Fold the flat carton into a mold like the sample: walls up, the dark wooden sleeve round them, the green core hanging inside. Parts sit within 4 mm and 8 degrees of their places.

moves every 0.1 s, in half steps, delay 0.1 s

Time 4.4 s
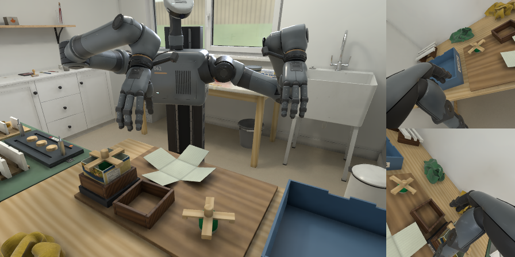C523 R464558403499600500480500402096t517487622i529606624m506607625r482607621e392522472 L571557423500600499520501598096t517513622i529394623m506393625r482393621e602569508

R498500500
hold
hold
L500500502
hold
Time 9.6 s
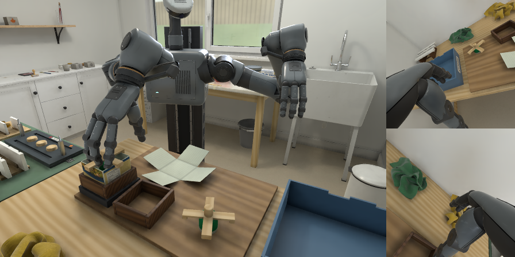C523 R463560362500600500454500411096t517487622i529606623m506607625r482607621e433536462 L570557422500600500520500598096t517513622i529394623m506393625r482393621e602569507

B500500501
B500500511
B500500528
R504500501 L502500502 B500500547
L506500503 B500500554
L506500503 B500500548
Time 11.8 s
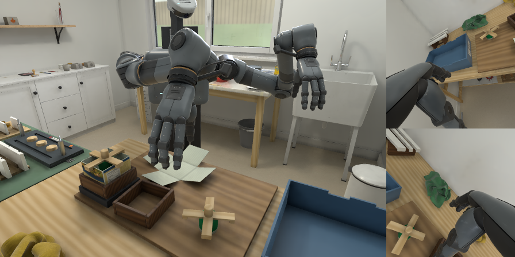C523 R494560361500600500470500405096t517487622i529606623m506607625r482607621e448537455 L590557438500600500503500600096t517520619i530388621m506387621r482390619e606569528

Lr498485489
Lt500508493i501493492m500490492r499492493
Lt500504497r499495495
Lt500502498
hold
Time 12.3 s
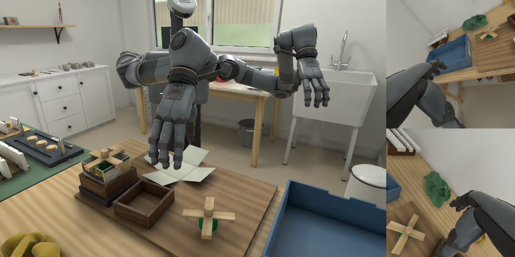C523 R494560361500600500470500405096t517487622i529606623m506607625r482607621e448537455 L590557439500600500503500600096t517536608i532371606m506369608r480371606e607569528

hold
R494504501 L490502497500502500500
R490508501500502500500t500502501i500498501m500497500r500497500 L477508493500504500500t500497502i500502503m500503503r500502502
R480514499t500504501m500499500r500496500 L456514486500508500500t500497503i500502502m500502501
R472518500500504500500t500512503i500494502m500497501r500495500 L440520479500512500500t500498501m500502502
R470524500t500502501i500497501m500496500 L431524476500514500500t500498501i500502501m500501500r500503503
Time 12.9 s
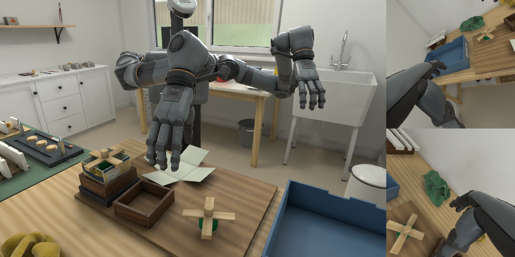C523 R492562361500600500469500405096t517489623i529605624m506605625r482604621e445538454 L585558437500600500506500600096t517535608i532372608m506371609r480371606e607568527

R470524500500504500500t500506501i500496501m500499500r500495500 L427526475500514500500t500493505i500505503m500503502r501505504
R471524502500504500500t500514502i500492502m500497500 L431526476500514500500t500497503i500504503m500505504
R471526502500504500500t500504500i500497500m500497500r500496500 L431526476498514502500t500496505i500503503r501505504
R472526500t500501499i500501499m500496500r500495500 L429526476498514502500i500502503m500504504
R472526500500504500500i500501498m500494500r500495500 L429526476500514500500t500496504i500503503m500505504r500504504
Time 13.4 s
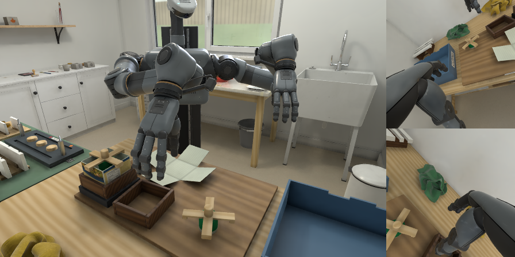C523 R484568361500600499466499406078t517503625i528593627m506601625r483598621e437545453 L566565430500600500519500598096t517530612i531376611m506375613r480377610e608565521

R472526500502504500500t500500499i500497498r500495500 L429528474500514500500t500496503i499504504m500505504r500503502
R472526500502504500500t500503500m500494500r500495500 L429528474498512502500i500502501m500501500r500504503
R474526500500504500500t500504500i500495499r500495500 L429528476498512502500t499489505i500507503m500503501r500503502
R473528502500504500500t500505500i500498500m500493500r500495500 L431528476498514502500t500499500i499506504m500505504r500504503
R471528502500504500500i500497500m500495500r500495500 L431530474500514500500t500500499i500503503m500504503
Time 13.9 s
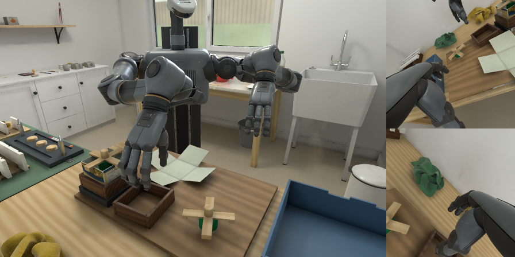C523 R477575361500600500462500407073t517502624i527590625m506594625r484590621e430551453 L547573423500600500531500595096t517524617i530381615m506380616r481382615e608558512

R474528500500504500500t500504500i500497500m500494500r500495500 L429530474500514500500t500503498i500502502m500503503
R474528500500504500500t500504500m500495500r500495500 L429532474498514502500t500499500
R476528501500504500500t500504500i500495500m500495500r500495500 L429534476498514502500t500498501i500504502m500502501
R478530501t500504500i500497500m500495500r500495500 L431534476500514502500t500499500i500501500m500501500
R478532501500504500500t500506500i500495500m500495500r500495500 L433534476500514500500t500498501i500502501m500502501
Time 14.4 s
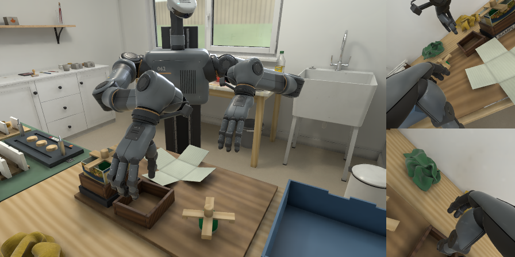C523 R470583361500600500459500409060t517508624i527585625m506585625r484582621e425556454 L528582417500600500544500590096t517522617i530386619m506385620r481385617e603560497

R478534499t500504500i500496500m500495500r500495500e483512504 L433538476500514500500t500493503i500504502m500503501
R482532499500504500500t500506500i499494500m500495500r500495500 L434540478498514500500t500491504i500505502m500503501
R486532502500504500500t500509500m500494500r500495500 L440544479498514502500t500495502i500502501m500501500
R490530501500504500500t500504500i499494500m500494500r500496500 L450546483500514502500t500503498i501496498m500497498r500499499
R494524501t500504500i499494500m500495500 L467538489500510500500t500508496i501493497m500495498r500498498
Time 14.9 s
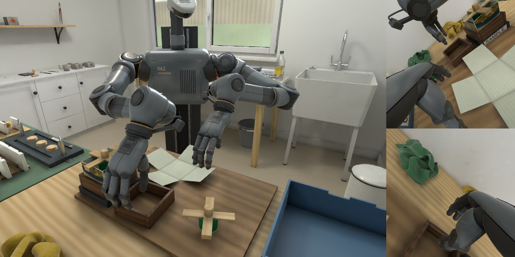C523 R465592361500600500456500410045t517516624i526578625m506577625r485575621e421560455 L510592410500600500555500583096t517514621i529391621m506388621r481385617e593568484

R496516501i500497499m500499499 L480526495498506500500t500508496i501494497
Rt500511498i500494499m500497499 L490512499r500499499
R500502500t500501500i500498500m500499500
R500500500t500506499i500495500m500497500
Rt500496500i500502500m500500501
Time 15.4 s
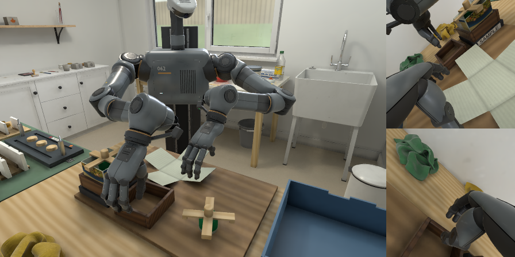C523 R464596361500600500455500411030t517525623i526570624m506572624r485573621e420562456 L505598409500600499559501580096t517522617i530384618m506383619r481383615e590572481

R500502500t500498500 L500502500
R500512502m500501500 L500512500
R498522502 L498524500
R498532500 L496532497
R498536500t500502500i500498500m500497500r500497500 L496536497t500497502i500503502m500503502r500502502
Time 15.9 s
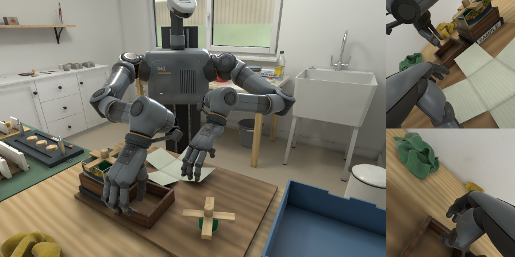C523 R464598362500600500455500411033t517522623i526572624m506572625r485573621e420563456 L505600409500600499559501580096t517522617i530384618m506383619r481383615e590573482

R500530502t500504500i500496500m500495500r500495500 L498530500500500502500t500492505i499509505m500509505r501507505
R500520502i500496500m500495500r500495500 L500520502t500489506i499512507m500513505r501512506
Rt500503500i500496500m500495500r500495500 Lt500493503i499512505m500513503r501513504
R500502500t500503500i500496500m500495500r500495500 L500502500t500493503i499511503m500511501r501512502
Ri500496500m500495500r500495500 Lt500492502i499508501m500506500r501506500
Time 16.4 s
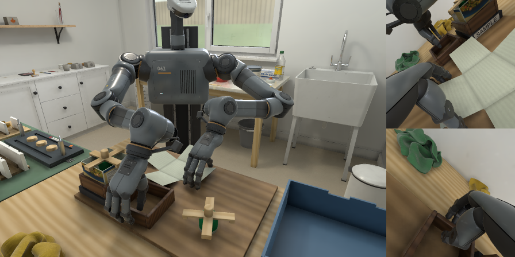C523 R463605362500600500455500411025t517526623i525568624m506566625r486567621e420566457 L504607408499600499559501580096t517513622i529395624m506396624r482394621e589576484

Rt500503500i500496500m500495500r500495500 L500500500t500499500i500502500m500500501r500505500
Rt500503500i500496500m500495500r500495500 Lt500496501i500502501m500500501r500505500
Rt500503500i500496500m500495500r500495500 L500500500t500492502i500506501m500502500
R500500500t500503500i500495500m500495500r500495500 Lt500485503i499510501m500508499r500501500
Rt499504500i500495500m500495500r500495500 Li499511501m500507500r500505500
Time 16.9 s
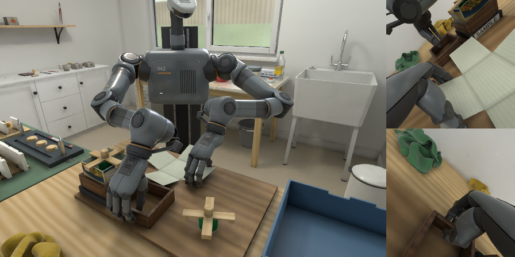C523 R463605362500600500455500411014t517530623i525562625m506559625r486559621e420566457 L504607408499600499559501580090t517508623i528402625m506401625r483404621e589576484

Ri500495500m500499500r500495500 Li499511501m500505500r501506500
Rt500504500i500495500r500495500 Lr500502500
Rt500499500i500495500r500500499 Lt501489503i499509501m500502500r500501500
Rt500502500i500499500m500498500r500498499 L502502500t501490502i499508501m500501500
R500500498t501507498i500497498m500497499r500498499 L514500500500492500500t501491502i500507501
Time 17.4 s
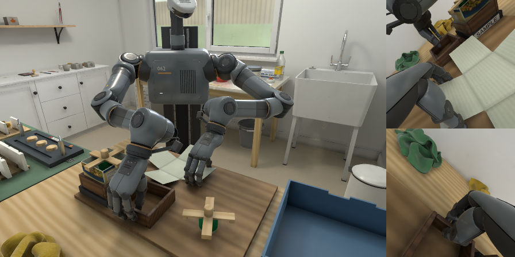C523 R463605362500600500455500411008t517532624i524556625m506557625r487554622e420566457 L504607408499600499559501580086t516507623i528404625m506406625r483407621e589576483

R503498496t501513496i500496497m500496498r500499500 L528498500500482500500
R507498495t501515495i500494497m500496498r500498499 L540498502500474500500
R509498493t501514496 L550500503500466500500t501491502
R507498493i499493498 L554500502500464500500
R505498493 L552500503500464498500
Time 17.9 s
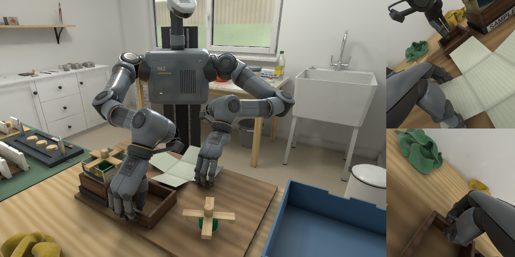C523 R464605360500600500455500411005t517533623i524555624m506555625r487554621e422565457 L512607408499600499543501590086t517508623i528404625m506406625r483407621e592576488

R507498491 L548500503500462498500t500492502
R507500491 L546500505500462500500e514496518
R507500493 L546500505500464500500
R507500493 L542500504500466498500t501488503i500508501
R507500493 L532500505500472498500t501486503i500509501m500502500
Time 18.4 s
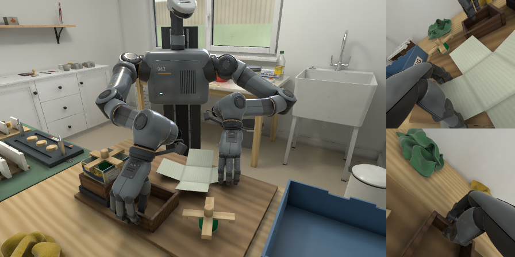C523 R466605358500600500455500411005t517533623i524555624m506555625r487554621e426564456 L526607409499600499510501599087t517508623i528404625m506406625r483407621e596575494

Rt501510497i500495498m500497499r500498499 L522502503500478500500t501489502i500507501m500501500
R500500498t500503499i500498499m500499499r500499500 L512502502t500497501i500502500
R500498500t500499500i500501500m500501500r500501500 L504500501t500501500i500499500m500499500r500499500
Rt500499500i500501500m500502500r500502500 L500498500500500498500t500502499i500499500m500498500r500498500
R500498500t500498500i500502500m500502500r500502500 L500498500t500502499i500498500m500497500r500497500
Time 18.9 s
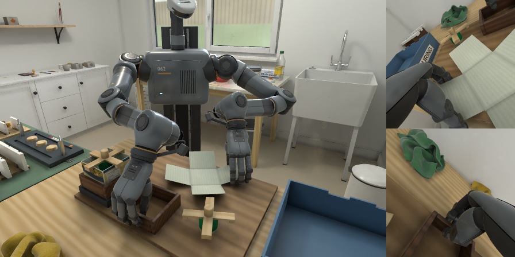C523 R467605357500600500455500411007t516532623i524556624m506556625r487554621e428563456 L531607410499600499494501600088t517509623i528403624m506406625r483407621e596576496

Rt500498500i500502500m500503500r500503500 Lt500502499i500498500m500497500r500497500
R500498500t500498500i500502500 Lt500500501i500501500m500499500r500500499
R500490500t500493500i501509500m500510500r499511500 L500490500t500505498i501494499m500491500r499491500
R500478502t500498500i500505500m500504500r499506500 L500478500t500511495i501488496m500485497r499486498
R502460514498502498500t500494500i501508500m500508500r499509500 L500464498500504502500t500516493i502484493m500483495r498483496
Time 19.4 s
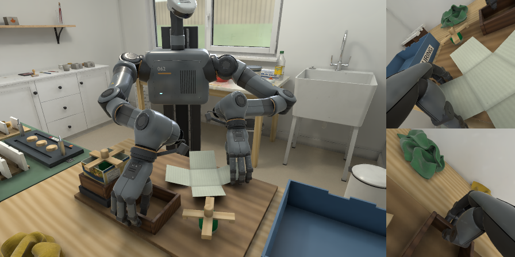C523 R467604357500600500455500411016t516528624i525560625m506561625r486560621e428563456 L531606410500600499494501600094t517511622i528400624m506401625r483403620e596576495

R506448529498506498500t500498500i500503500m500503500r500503500e469492502 L501458494499510504500t500511495m500488494r499487495
R512452558499508496500t500493500i501508500m500508500r499508500 L502462484499518506500t500504498r499492496
R518462585497510493500t501498500i500503500m500502500r500502500 L504472474501524508500t500499500
R520476600497512493500t501493500i501507500m500506500r499507500 L505480468501526508500m500499500
R521484604497514493500t500497500i500502500m500502500r500502500 L505482466501526508500
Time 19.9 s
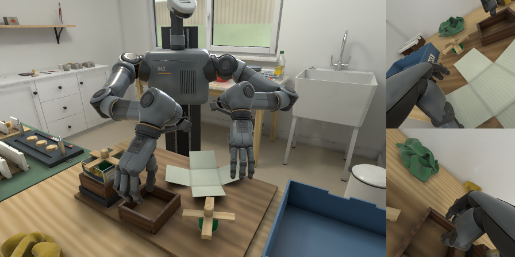C523 R470593369503600497450499413032t516522624i526570625m506570625r485570621e419565457 L531597407496600500506500600096t517524616i530384618m506383618r481383615e598572494

R523490606497514493500t500492500i501507500m500508500r499507500e479540521 L507486465501526508500
R523494606497514493500t500498500i500502500m500503500r500502500e483538522 L507490463501526510500
R523498606497512493500t500493500i501507500m500507500r499507500 L505492462503526510500
R523502604497512493500t500498500i500502500m500502500r500502500e471498506 L505492462503526508500
R523506604495512493500t500492500i501507500m500507500r499507500e446434484 L505496462503526508500
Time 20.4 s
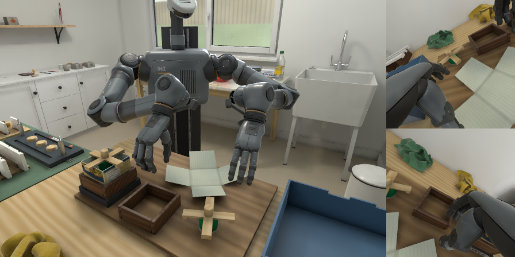C523 R476589397510599491440499420045t517515624i526576625m506577625r485577621e413576463 L533594397488599504531500595096t517523617i530384617m506383619r481383615e597569490

R519512606497514495500t500498500i500502500m500502500r500502500e443402476 L505500462503526508500
R517522606497514495500t500493500i501507500m500507500r499507500e469412479 L505506462503526508500
R518530598497514495500t500497500i500502500m500502500r500503500e490432482 L505512466503526507500
R514534573499512496500t500492500i501507500m500507500r499507500e502460488 L503514476503522507500
R509532548501508496500t500489500i501511500m500511500r499511500e505486495 L502514486501516504500
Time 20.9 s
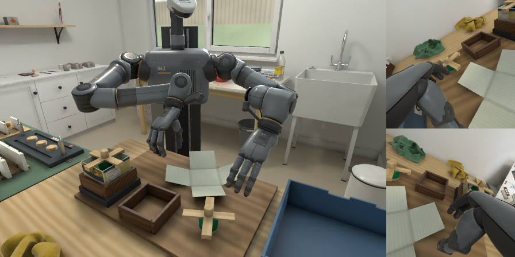C523 R482593424514598484431498428060t517507624i527584625m506584625r484584621e403558459 L534595387482598511553500585096t517523617i530384617m506383619r481383615e591569482

R504520525500504498500t500485500i501516500m500516500r499513500e502498498 L501510494
Rt500485498i501514500m500517500r499514500 L500504500500502500500
Ri501509499m500513499r499513500
Ri501506498
Ri500504499
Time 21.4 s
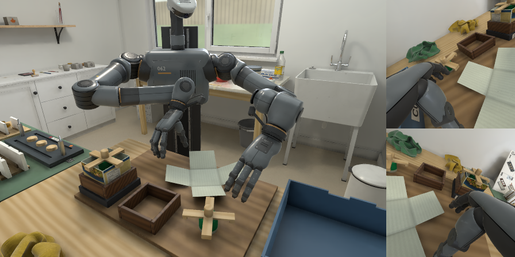C523 R483598430515597483428499431096t517489623i529603625m506604625r482603622e404556458 L534597386481597513560501580096t517523617i530384617m506383619r481383615e590569480

hold
hold
hold
Rt500498499i500502499m500501500
Rt500491496i501510495m500506497r500503498
Rt500483491i502516490m500512493r499507495
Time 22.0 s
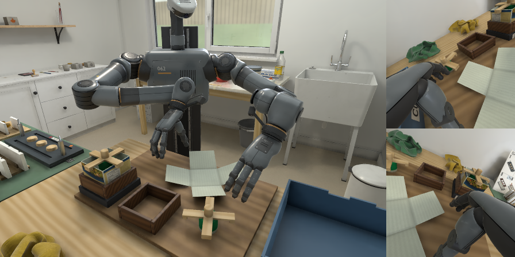C523 R483598430515597483428499431096t516487622i529607623m506607624r482607621e404556458 L534597386481597513559501580096t517523617i530384617m506383619r481383615e590569480

Rt500480488i502519486m500519487r498517489
Rt501484488m500514489r498518487
Ri501509492m500510492r499512491
Rm500506494r499507494
Rr499505496
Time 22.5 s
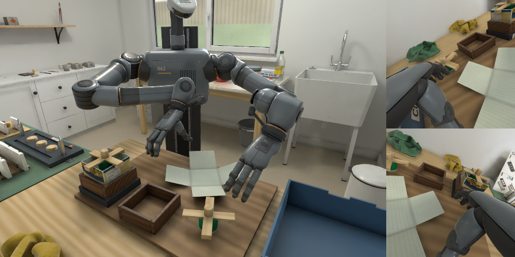C523 R483598430515597483428499431096t517464608i532628608m506627611r480626608e404556458 L534597386481597513559501580096t517523617i530384617m506383619r481383615e590569480

Rm500503498
R500502500r500502498
Rt500501501i500497502m500499502r500497502e496486497 L500500500
R500502502i500498501m500499500r500496503e499478496 L500502500
R502502502t499504503i500497502m500498501r501494505e499480496 L500504502
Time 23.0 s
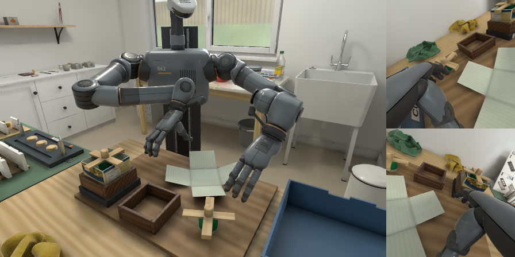C523 R483598430515597483428499430096t517463607i532629607m506631608r480630605e404555458 L534597386481597513559501580096t517523617i530384617m506383619r481383615e590569480

R502504502t500503502i500497503m500496504r500497502e501482496 L500504502
R500504502500500498500t500505504i500496504m500494506r500496504e498482498 L500502500
R500502502i500496504m500495504r500496504e500482498 L500502500
R500504502t500504504i499495504m500494504r500496504e500484498 L500504502
R502504502t500505505i499494504m500495504r501494504e502490498 L500504502500502500500
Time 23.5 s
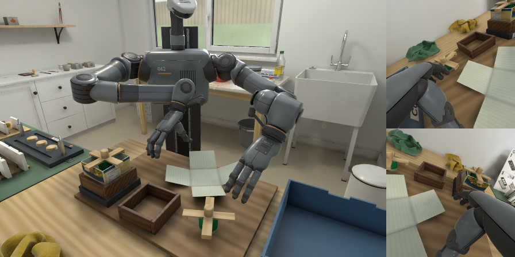C523 R484599431516597483428500430096t517468611i531624612m506625613r480623611e404550457 L534598386481597513559501580096t517523617i530384617m506383619r481383615e590570480

Rt500505504i499494504m500495504r501494504e504496499 L500504502
R502504502i499495503m500495503r501495503 L500504502
R500504502t500502501i500496503m500495503 L500504502
R500504502t500502501i500497503 L500504500
R500504502i500498502m500498502 L500504500
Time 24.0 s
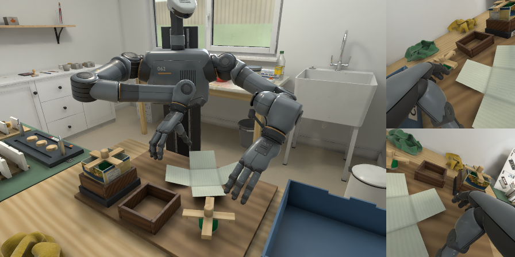C523 R484600431516597483428500430096t517474616i530616617m506617618r481616616e404548457 L534599386481597513560501580096t517523617i530384617m506383619r481383615e590570480

R500506500t500502500 L500506500
R500508500i500501499m500501499r500501499 L500508500
R500512500 L500514502
R500518500 L498518502
R502524498m500501500r500501500 L498522502
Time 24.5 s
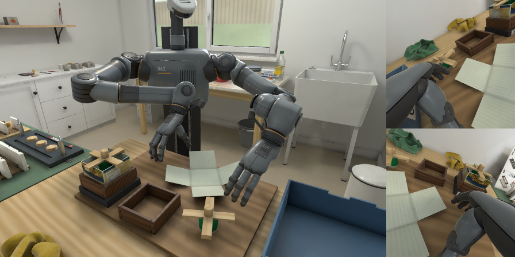C523 R484602431516597483428500430096t518477617i530615618m506616619r481616615e404549457 L534601386481597513560501580096t517523617i530384617m506383619r481383615e590571481

R502526498 L498526502
R503526496 L497528504
R505524497 L495526505
R509518493 L493518507
R512512490 L488510510
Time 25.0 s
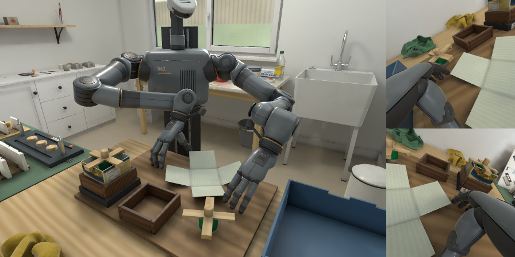C523 R485609431516597483428500430096t518478617i530616618m506617619r481617615e405553457 L533608387481597513560501580096t517523617i530384617m506383619r481383615e589574482

R512504488 L486502512
R514498488500500498500 L486496510
R514490488t500499500 L488490510
R512482488498502498500r500499500e511490495 L488486512502500502500t501500500
R516478486498504498500e515488494 L486482516502498502500
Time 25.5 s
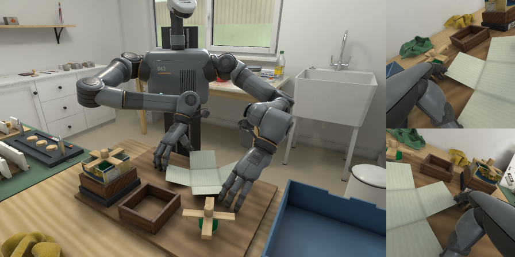C523 R488609428516597483428500430096t515478616i530617617m506617619r481617615e408553456 L530608389481597513560501580096t516523616i530383617m506383619r481383615e590574483

R520478485498506498500t503500501e521490493 L483480520502496500500
R522480485498506500500 L483480520502496500500t502500500
R520482487500506500500t503499500i500498501m500498501r500499501 L485484518502496502500i500501500m500502501r500502501
R516484488500504498500t501500500i500497501m500499500r501494504 L488486514502496502500t501498501m500501500r501506504
R512486490498502498500t500505502i500495502m500498501 L488488510502498502500t500494502i500503501m500502500
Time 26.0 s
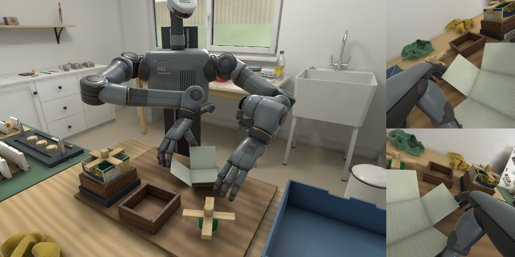C523 R492603425517597481425500434096t517476617i530617617m506617619r481617615e413551454 L527602394479597513557501582096t516523616i530383617m506383619r481383615e592573485

R509488493t499505502 L491488507
R507490493498500500500i500498501 L491490507502500502500
R507492493498500500500t499503501m500499500 L493492507i500502501m500501501
R505494495498500498500t501503501i500498501m500498500 L493494505502500502500t501499501i500501501
R503494496498500498500r500499500 L493494503
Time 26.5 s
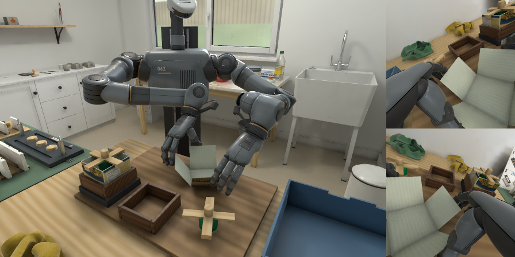C523 R495600423518596479424500435096t515481619i530613619m506615620r482611619e415550454 L524599396477596514556501583096t516517618i530386618m506385619r482389619e592573486

R505494497t501506501i500495503m500496502r500496502 L493494503t501499501i500501501r500501500
R505494495498500500500t501506501i500495502 L495494503502500502500t500498501i500502501m500502501r500502501
R505496495498500498500t501506501i500495502m500497502 L495494503t500497501
R505496495498500498500t500505502i500495502m500497502 L495496503i500502501m500502501
R503496494t500504502r500499500 L495496505r500501501
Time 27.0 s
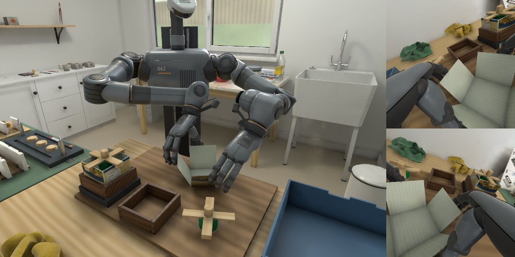C523 R496599421519596478424500435096t516488620i529607621m506610622r482607621e416550454 L523598397475596515556501583096t516516620i530388619m506387621r482390620e592573485

R503496496498500500500t500505502i500496502m500497501r500499500 L495496505502500502500t500498501i500502501m500501501
R505498497t500507502i500496502m500497501r500498500 L495498503t500497501i500503501m500502501
R505498497498500498500t501511503i500492503m500493502r501494500 L495498503t500496501r500501500
R503498494498500498500 L493498503502500502500t501496501i500503502m500502501r500502500
R503498496t500508502i500493502m500494501r500495500 L493498503
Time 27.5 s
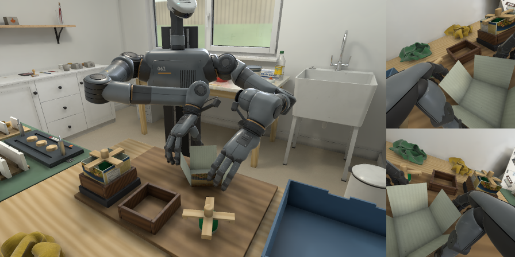C523 R497598420520595476424500435091t516496623i529601624m506605624r482604621e416549454 L522597398474595516556501583096t516511621i529390620m506389622r482391621e592573485

R503498496498498500500t500512503i499489501m500490500r501493500 L495498503502502502500t500497501i500502501
R503498496498498498500t500510502r501492500 L495498503t500497501i500503501m500502501r500501501
R503500496498500498500 L495500503
R503500496498500498500t501504500r500496500 L495500503502500502500
R503500496t500503499i500498499m500498500 L495500503t500498501i500502501m500501500r500501500
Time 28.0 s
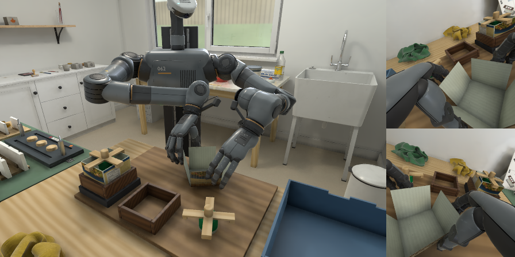C523 R498598419522594475425500434064t517510627i527588626m506593625r483593621e416549454 L520596399473595517556501583096t517508622i529393622m506392623r482394621e592573485

R503498496498498500500r500498500 L496500501500502502500t500497501i500502501m500502500
R503498496t500502499i500498500m500498500r500498500 Lt500496501i500503501r500501500
Rt501503499i500497500m500496500r500496500 L498500500500502500500t500496501i500503501m500502501
R500500498500498500500t501504499i500496500m500496500r500496500 Lt500487503i499511504m500510501r500506500
R498500498t501505499i500496499m500496499r500496500 L498500500500504498500t501483502i499515503m500514501r501511500
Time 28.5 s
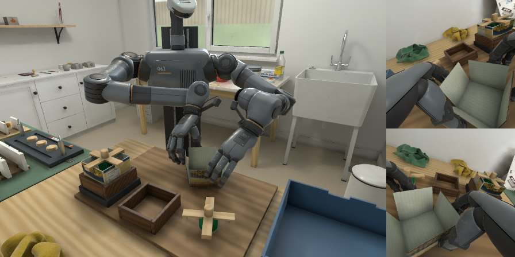C523 R499597418523594474425500433058t517513625i527586626m506590625r484589621e416549454 L520596399472594518557501582092t517504623i529396623m506394623r482395621e591574485

R496500499502496500500t501506498i500494499m500494499r501494500 Lr501511500
R496500501t501510497i499490498m500491499r501491500 L500500498498504498500
R496500501502496502500t500511498i499489499m500489500r501489500 L501498496t500494499i500505500m500504500r501506500
R498496502t500510498i499490499m500490500r501490500 L501494496498502498500t500494499i500505500m500505500r500505500
R500490502502498502500t500509498i499492499m500492499r501491500e502488498 L500490498t500494499i500506500m500505500r500506500
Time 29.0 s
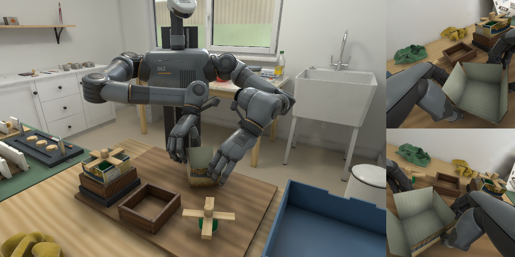C523 R498598418523594476427500431037t518523623i526575624m506579624r485579621e415549454 L519597399474595519559501580061t517487625i527411626m506408624r483408621e591573484

R500478502t501508498i499492499m500493499r501492500e500482498 L500478500t500493498i499508499m500507500r501507500
R500464500t501507499i499493499m500494500r501494500 L500464500t500491498i499509499m500508500r501508500
R500462500i500494499m500495500r500495500 L500462500t500490498i499510499m500509500r501509500
R500470500t500505499i500495499m500495500r500496500 L500468500t500490498i499510499m500510499r501510500
R500482500t500505499i500496500m500495500r500496500 L500482500t501491498i499510499m500509499r501509500
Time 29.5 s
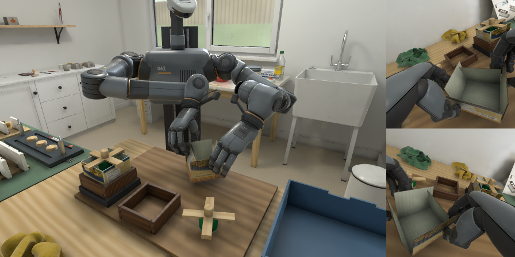C523 R498591418522595477428500431016t518533621i525564623m506568624r486567621e415545453 L520590398474595518560501580040t517476623i526421625m506419624r484419621e591571482

Rt500503500r500496500 L500494500t501492498i499509498m500508499r501508500
Rt500499501r500496500 Lt501493499i500507499m500506500r501507500
Rt500497501r500496500 Lt500493499i500507499m500505500
Rt500496501i500501501m500499500 Lt500494499m500504500r500504500
Rt500496501r500498500 Lt500493499i500506499m500504500r500504500
